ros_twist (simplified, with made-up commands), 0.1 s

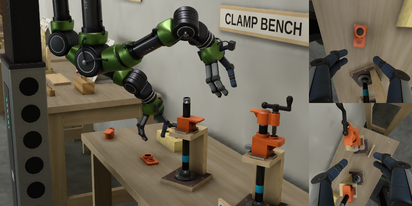R 408 -495 414, 33 -27 -91, -84 -52 -15, 61, tips 0 -40 146, 12 38 147, -12 38 147. L 368 -37 123, 1 -5 -100, 100 -3 1, 60, tips 0 39 146, 12 -38 147, -12 -38 147. Base. Camera -356 -1674 736, 39 88 -26, 91 -41 0

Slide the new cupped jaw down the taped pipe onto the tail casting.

right_twist: {linear: {x: 0.000, y: 0.000, z: 0.000}, angular: {x: 0.00, y: 0.00, z: 0.00}}
right_gripper: {position: 0.061}
right_thumb: {thumb_x: 0.000, thumb_y: 0.000, thumb_z: 0.000}
right_index: {index_x: 0.000, index_y: 0.000, index_z: 0.000}
right_middle: {middle_x: 0.000, middle_y: 0.000, middle_z: 0.000}
left_twist: {linear: {x: -0.011, y: 0.066, z: -0.132}, angular: {x: 0.11, y: 0.03, z: -0.01}}
left_gripper: {position: 0.061}
left_thumb: {thumb_x: 0.000, thumb_y: 0.000, thumb_z: 0.000}
left_index: {index_x: 0.000, index_y: 0.000, index_z: 0.000}
left_middle: {middle_x: 0.000, middle_y: 0.000, middle_z: 0.000}
cmd_vel: {linear: {x: 0.000, y: 0.000}, angular: {z: 0.00}}
